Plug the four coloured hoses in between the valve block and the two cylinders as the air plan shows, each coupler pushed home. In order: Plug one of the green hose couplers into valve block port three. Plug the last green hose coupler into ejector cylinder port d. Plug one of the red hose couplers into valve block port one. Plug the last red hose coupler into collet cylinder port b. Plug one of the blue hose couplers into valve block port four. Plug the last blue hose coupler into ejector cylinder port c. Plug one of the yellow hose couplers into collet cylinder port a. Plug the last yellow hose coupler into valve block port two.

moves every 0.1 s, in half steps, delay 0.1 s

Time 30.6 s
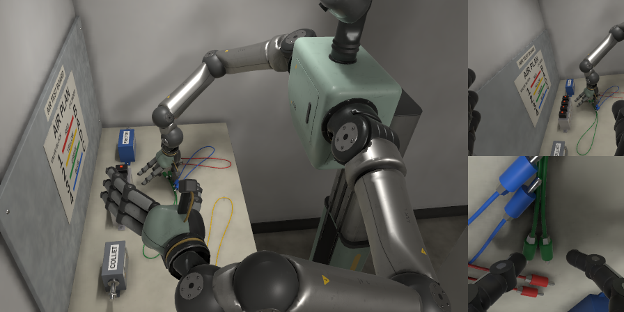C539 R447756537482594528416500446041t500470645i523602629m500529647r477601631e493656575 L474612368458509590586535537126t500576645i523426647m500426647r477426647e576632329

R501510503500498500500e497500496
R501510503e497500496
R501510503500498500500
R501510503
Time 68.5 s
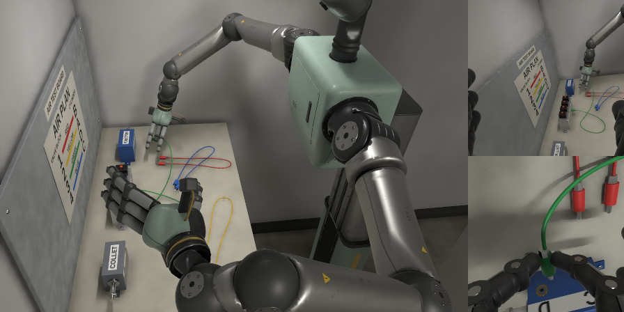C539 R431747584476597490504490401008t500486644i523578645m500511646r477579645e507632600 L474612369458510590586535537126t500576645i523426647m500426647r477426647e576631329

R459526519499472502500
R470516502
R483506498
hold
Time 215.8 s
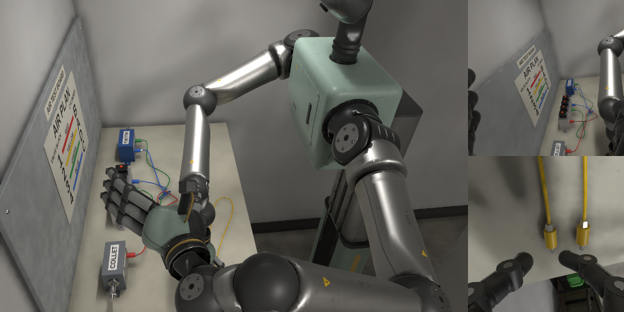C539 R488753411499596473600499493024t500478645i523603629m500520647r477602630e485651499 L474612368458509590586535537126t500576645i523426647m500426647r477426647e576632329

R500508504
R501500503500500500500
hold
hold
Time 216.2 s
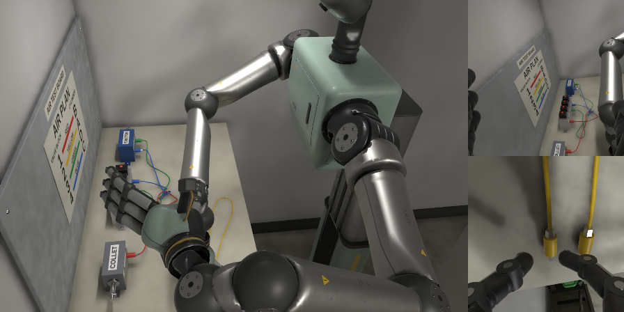C539 R488755411499596472600499494024t500478645i523603629m500520647r477602630e485651499 L473612368458509590586535537126t500576645i523426647m500426647r477426647e576632329

R503500504
R505504507502500501500
R507506508
R506508505
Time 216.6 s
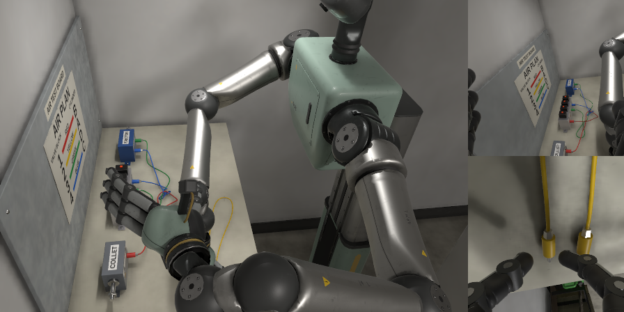C539 R489755412499596473600499494024t500478645i523603629m500520647r477602630e486652498 L474612368458509590586535537126t500576645i523426647m500426647r477426647e576632329

R504510505502500501500
R504510505
R503508504
R503508504
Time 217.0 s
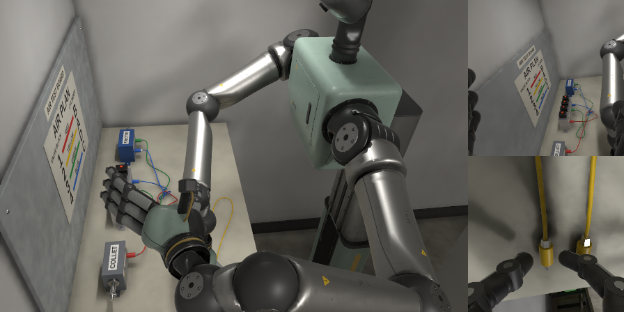C539 R489758412499597474600500494024t500478645i523603629m500520647r477602630e486653498 L474612368458509590586535537126t500576645i523426647m500426647r477426647e576632329

R504508502
R502508501
R501508503
R501508503
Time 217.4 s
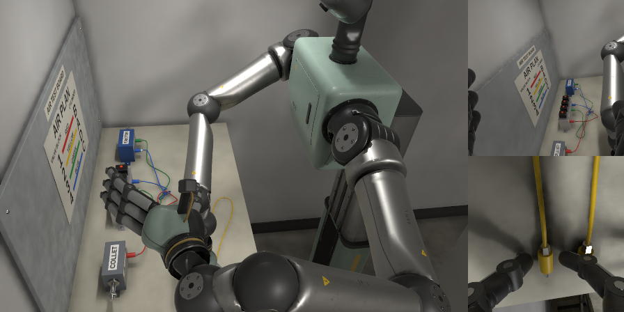C539 R489760412499597474600500494024t500478645i523603629m500520647r477602630e487654497 L474612368458509590586535537126t500576645i523426647m500426647r477426647e576632329

R503498504
hold
hold
R502498501
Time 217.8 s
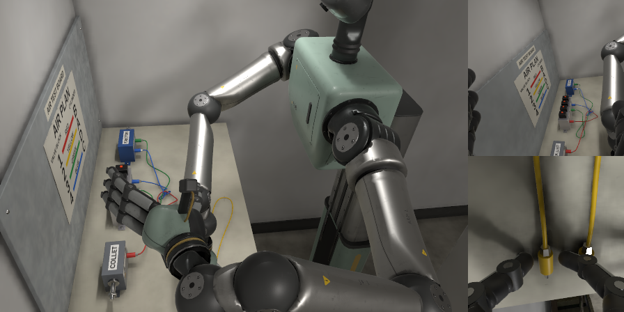C539 R489760412499597474600500494024t500479645i523603629m500520647r477602630e487654497 L473613368458509590586535537126t500576645i523426647m500426647r477426647e576632329

hold
hold
Rt500503500m500497500
Rt500505500m500495500
Rt500505500m500495500
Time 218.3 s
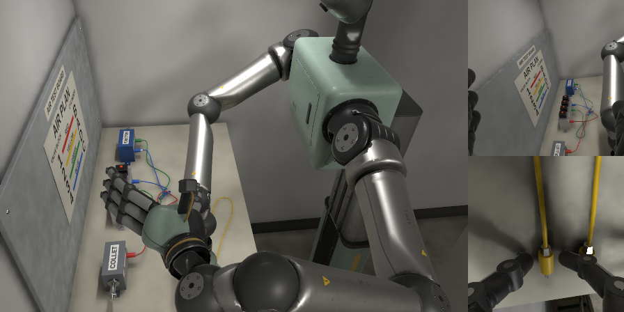C539 R489760412499597474600500494021t500480645i523603629m500518647r477602630e487654497 L474612368458509590586535537126t500576645i523426647m500426647r477426647e576632329

Rt500505500m500495500
Rt500505500m500495500
Rt500505500m500495500
Rt500502499m500497499
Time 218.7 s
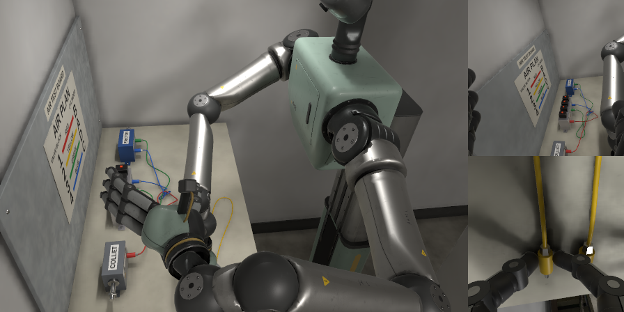C539 R489760412499597474600500494012t500484645i523603629m500514647r477602630e487654497 L474612368458509590586535537126t500576645i523426647m500426647r477426647e576632329

Rt500507497i500498502m500489495r500499501
Rt500512494i500494505m500481490r500496504
Rt500514493i500492506m500478489r500493506
Rt500514494i500493505r500493506
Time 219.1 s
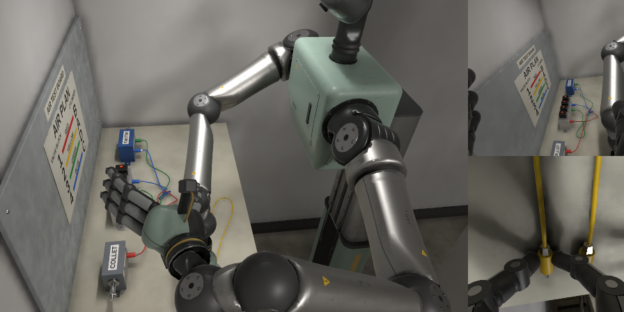C539 R489760412499597474600500494008t500486645i523599632m500512646r477599632e487654497 L473612368458509590586535537126t500576645i523426647m500426647r477426647e576632329

Ri500494505r500493505
Ri500493504r500494504
Ri500493504r500495503
Ri500493504r500494504
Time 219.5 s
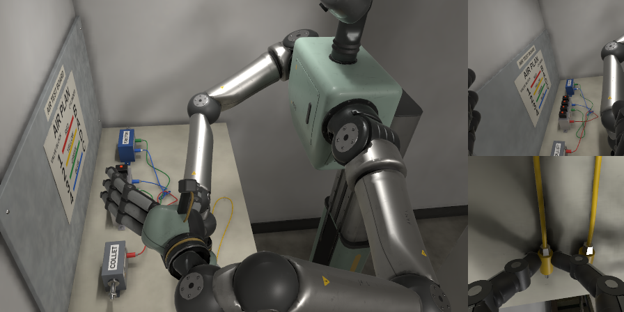C539 R489760412499597474600500494008t500486644i523590639m500512646r477591639e487654497 L474612368458509590586535537126t500576645i523426647m500426647r477426647e576632329

R503494504i500493504r500494504
R503482504
R498466504500506500500i500493503r500498501
R490450506500520500500
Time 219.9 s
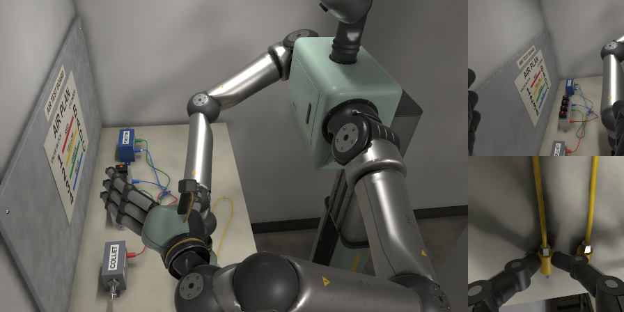C539 R489757412499597474600500494008t500486644i523582643m500512646r477585643e486652498 L473612368458509590586535537126t500576645i523426647m500426647r477426647e576632329

R477446510501534498500
R460456516499546497500i500498501r500499501
R448470518497554496500
R440482521498560495500
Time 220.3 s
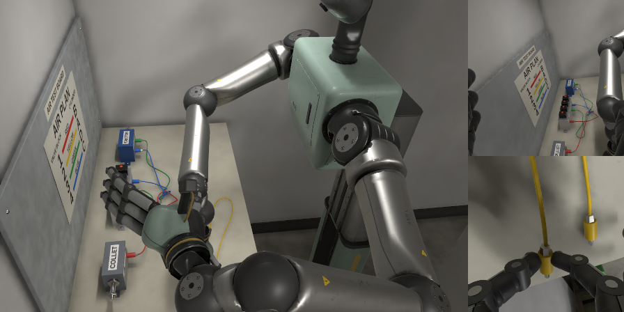C539 R482748415493597475594498466008t500486644i523578645m500512646r477585643e483650503 L474612368458509590586535537126t500576645i523426647m500426647r477426647e576632329

R440490521497560496500r500503498
R437494521496560498500
R438496520496558498500
R436500519496558498500r500500499
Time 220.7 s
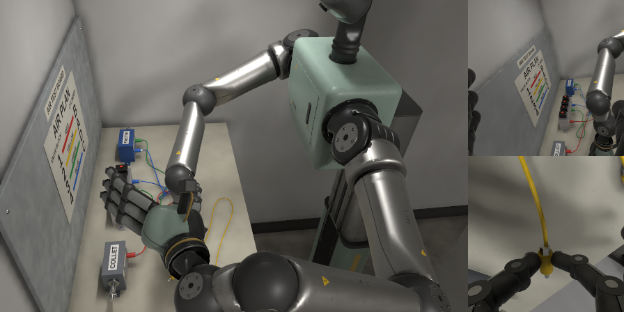C539 R468746418485596478569495428008t500486644i523577645m500512646r477586642e483653505 L473612368458509590586535537126t500576645i523426647m500426647r477426647e576632329

R437506517496558498500e508506484
R439514513496558498500r500497502e514508473
R443518506496554500500r500494503e519510467
R451522504496542500500
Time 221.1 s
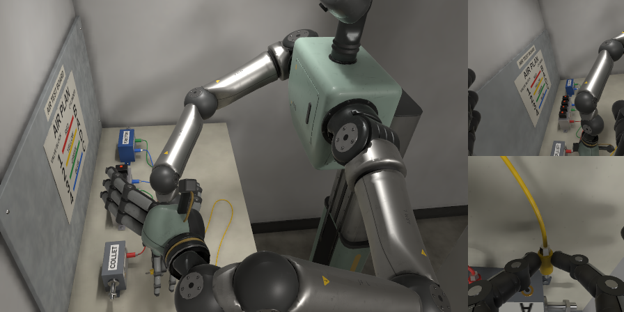C539 R454748421479596484531491405008t500486644i523577645m500512646r477585642e486655501 L473612368458509590586535537126t500576645i523426647m500426647r477426647e576632329

R462516500497526501500r500498501
R475510501499514502500r500498501
R486502502499504502500
R494498503
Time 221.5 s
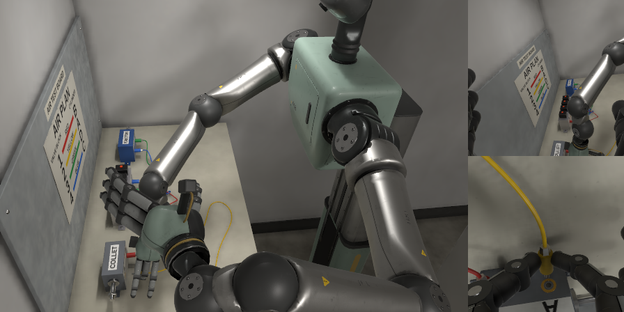C539 R446752421476596487514490401008t500486644i523577645m500512646r477580644e488655496 L473612368458509590586535537126t500576645i523426647m500426647r477426647e576632329

hold
R501498503
hold
hold
